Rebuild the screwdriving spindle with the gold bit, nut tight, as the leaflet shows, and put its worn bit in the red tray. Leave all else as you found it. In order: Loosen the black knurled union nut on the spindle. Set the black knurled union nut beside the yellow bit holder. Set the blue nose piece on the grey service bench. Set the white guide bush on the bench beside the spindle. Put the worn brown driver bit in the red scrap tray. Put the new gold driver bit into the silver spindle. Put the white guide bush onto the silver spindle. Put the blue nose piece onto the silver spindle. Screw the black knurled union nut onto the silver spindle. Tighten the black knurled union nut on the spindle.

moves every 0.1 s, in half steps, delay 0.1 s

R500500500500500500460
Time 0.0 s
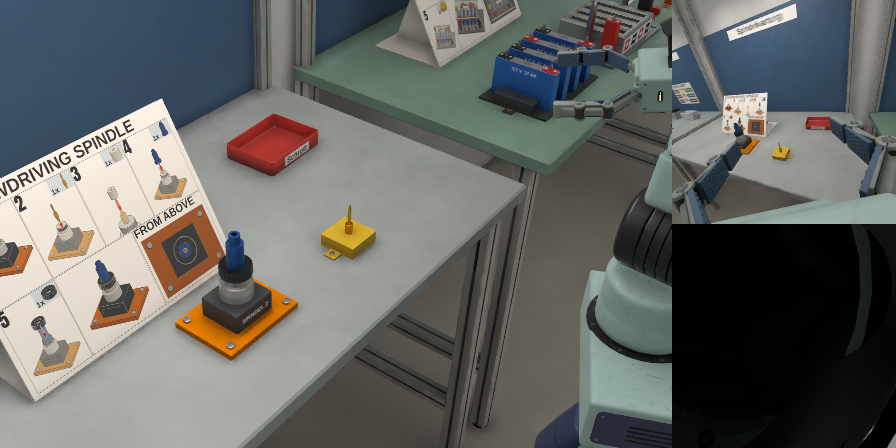C536 R592661565405518524522491597138e629583498

R488506503493494497460
R470518505484486494460
R455526509477482491460
R450528508475480490462
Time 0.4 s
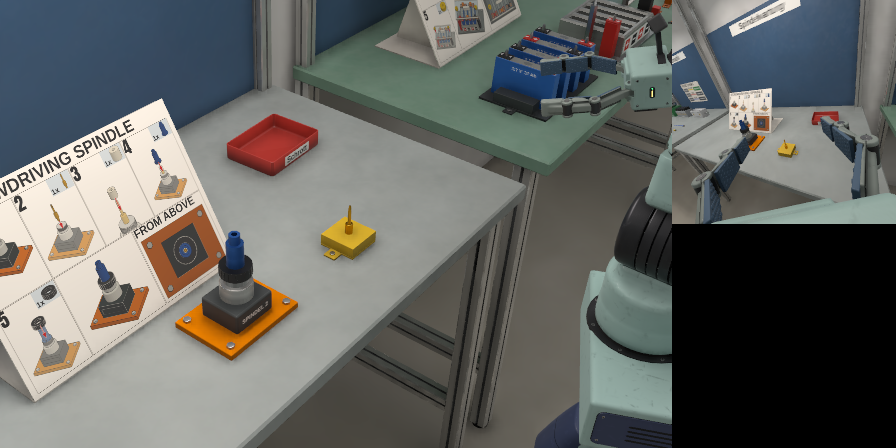C536 R586664567404524513513501599103e629584502

R448528506474480488500
R448530506474482486500
R444532505475482483500
R445532503479482480500
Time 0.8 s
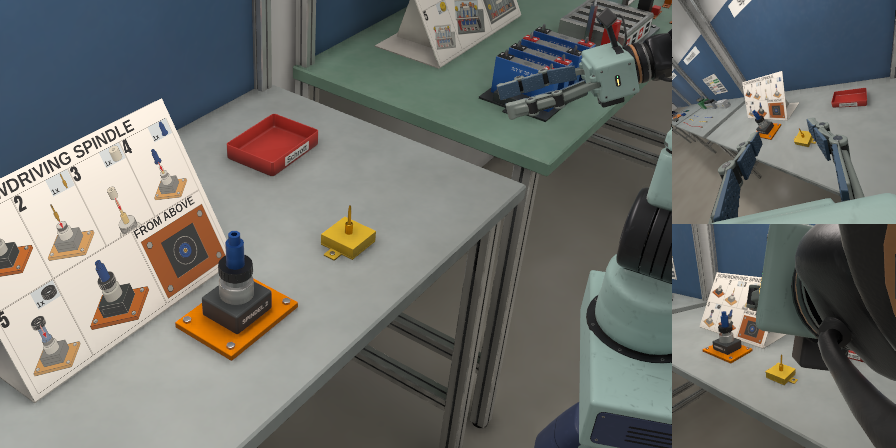C536 R575671568407535492499520598080e627587511

R442532499480482478500
R440534498480484476500
R437534496481484474500
R437534494483486473500e472512529
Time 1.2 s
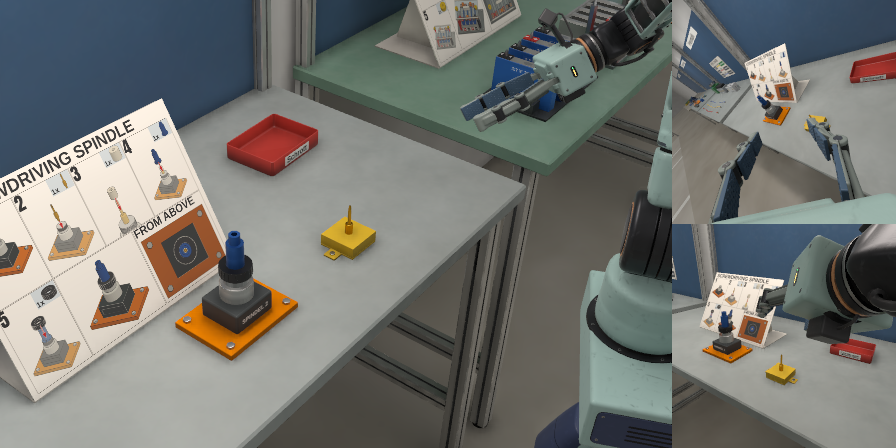C536 R562678567417548473491536593080e622590519

R435534493487486470500e469512526
R432532491489486470500
R429532488493486469500
R429532486495488468500
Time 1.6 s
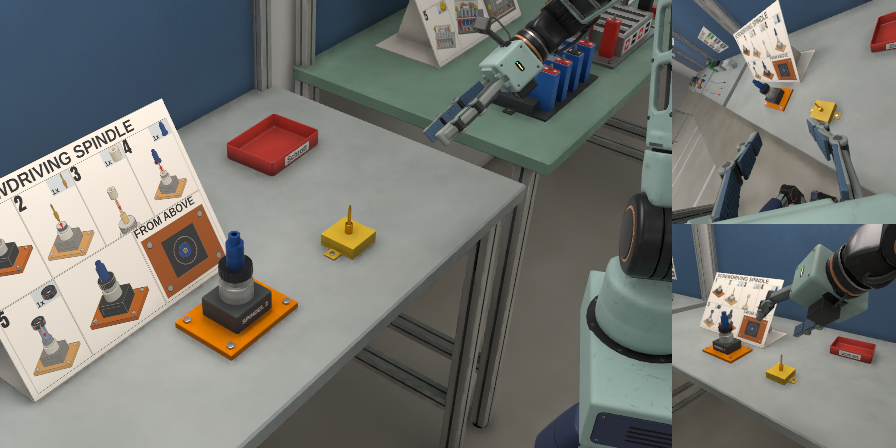C536 R547686566434563459490547588080e613593525

R427528480496488468500
R423526479500488467500
R420524474504490466500
R417522470509490467500
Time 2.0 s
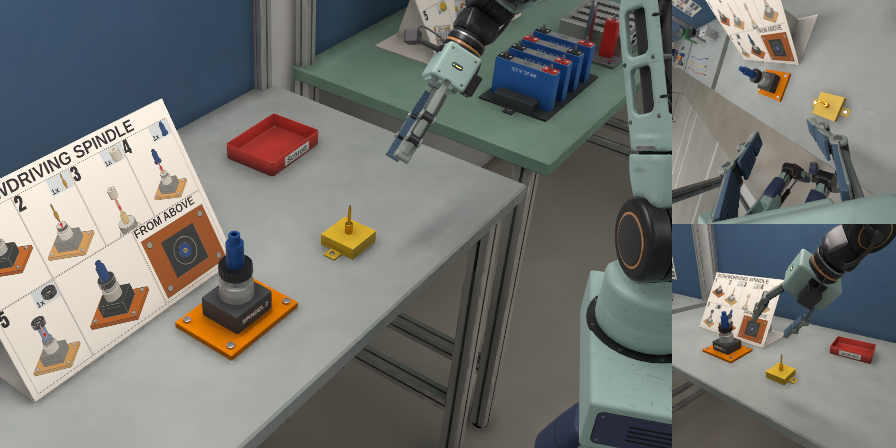C536 R530692561456576453495550586080e599596527

R414520465513490468500
R413516461515490470500
R411510455518490473500
R412506451521492476500e433508471
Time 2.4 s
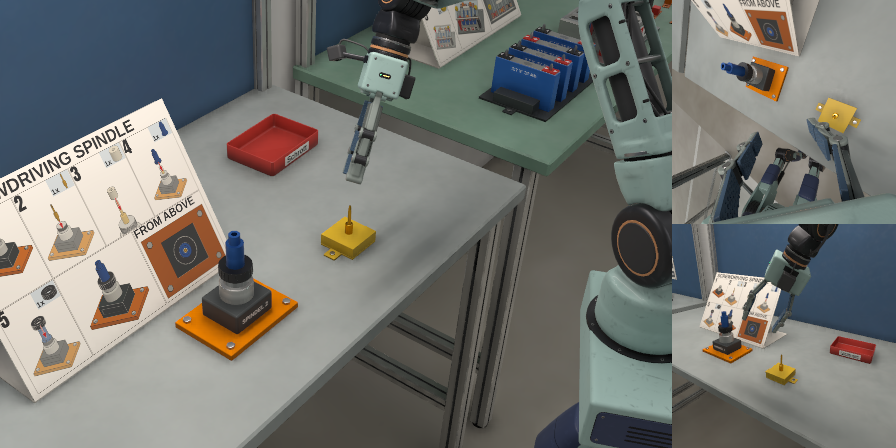C536 R511695552479589459498541591080e581599524

R415502446524492480500e438506465
R417496444525492484500
R418494439523494486500
R421492435524494490500
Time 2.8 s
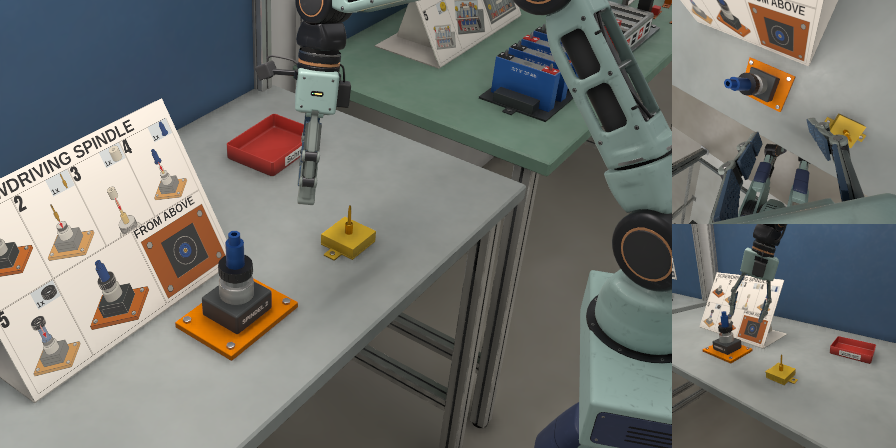C536 R492695540495597475498524597080e567600515

R427488433525494494500
R428484429526494496500
R435498433522494497500
R442518438520494499500
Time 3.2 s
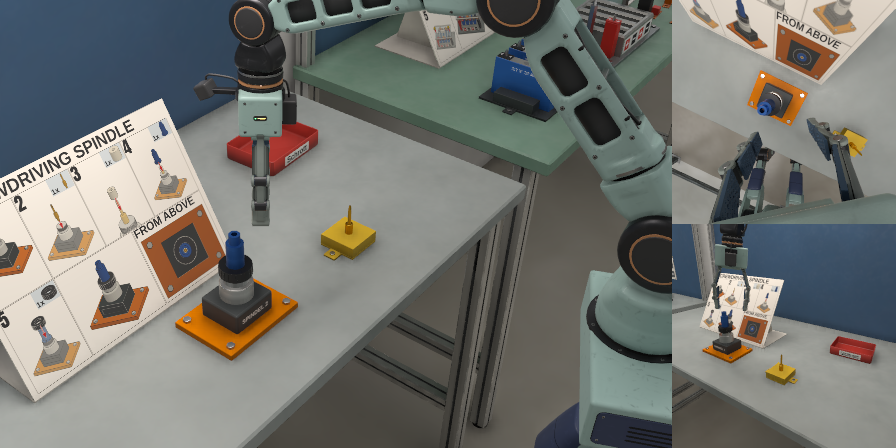C536 R476693525500600494494506600080e556602503

R459538458515496501500
R484550483e483514498
R498554500
R502548501
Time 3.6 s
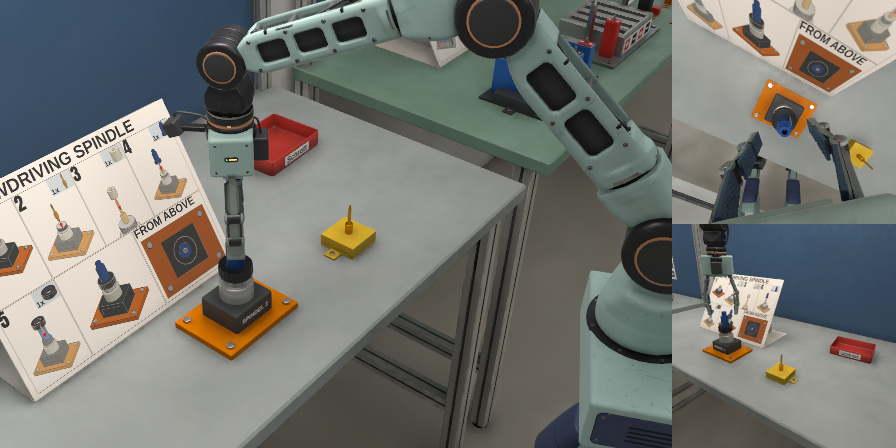C536 R471703520500600500492500600080e551606500

R502530500
R500512500
hold
hold
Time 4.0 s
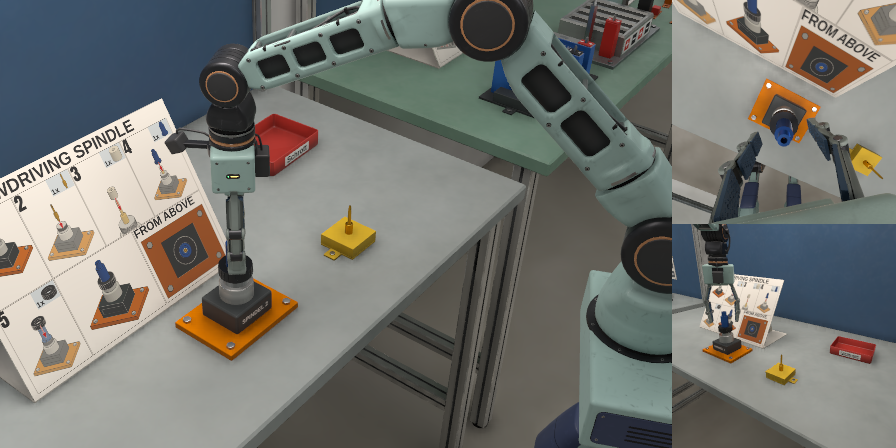C536 R471707520500600500492500600080e550607500

R498508500500486500486
R496518501500470500500
R496524501500466500500
R496524499500468500500
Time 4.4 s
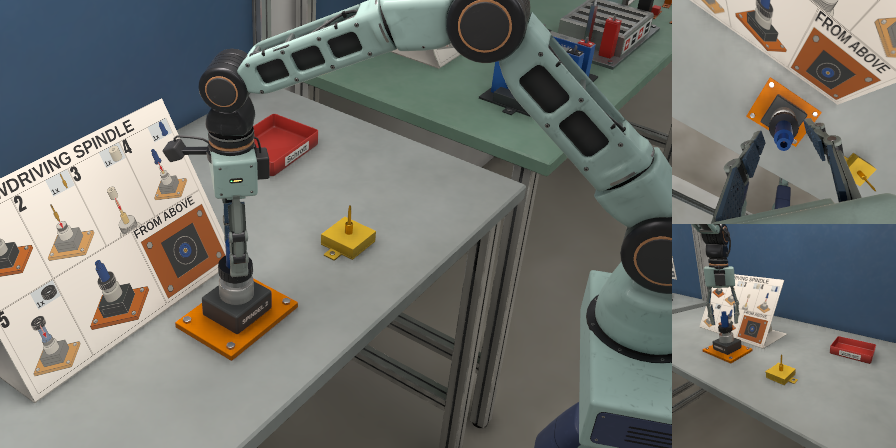C536 R470710520500600500475500597066e549608502

R498526499500468500500
R500524500500470500500
R502520500500480500500
R500514500
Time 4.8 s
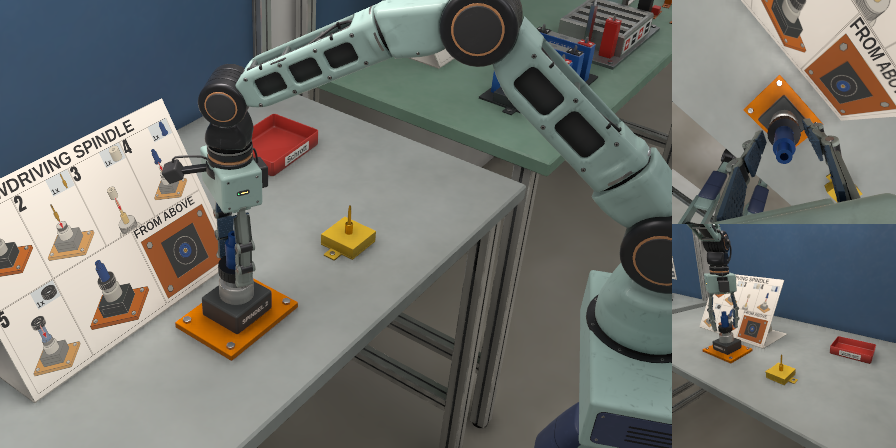C536 R470715520500600500455500590066e548610503

R500508500
hold
hold
hold
hold
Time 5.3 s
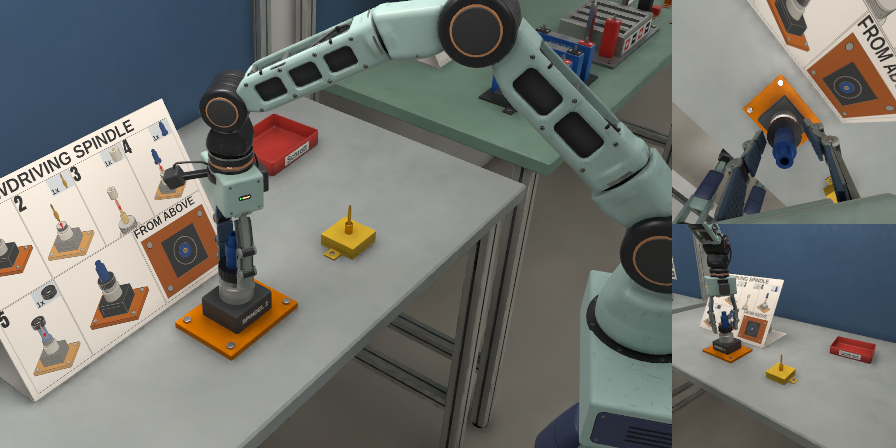C536 R470716520500600500455500589066e548611504

R498500500500500500460
R500500500500500500460
R500500500500500500460
R500500500500500500460
R500500500500500500490
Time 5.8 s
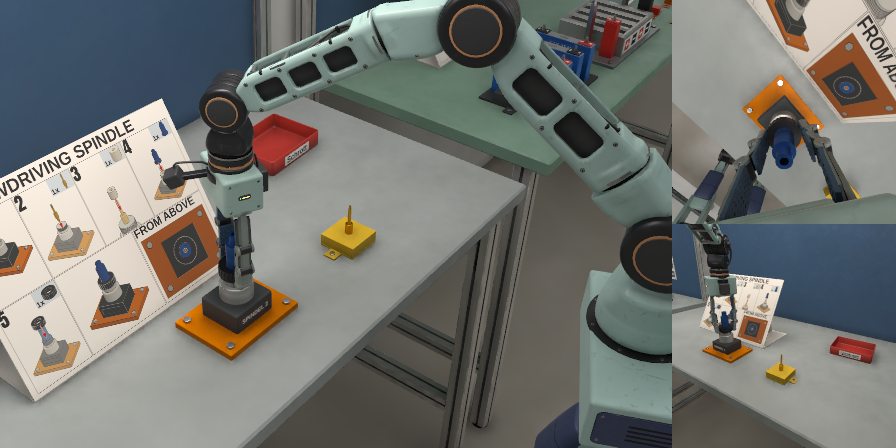C536 R470716520500600500455500589051e548611504

R500500500500500500490
R500500500500476500490
R500500498500434500500e508504523
R500498498500404500500
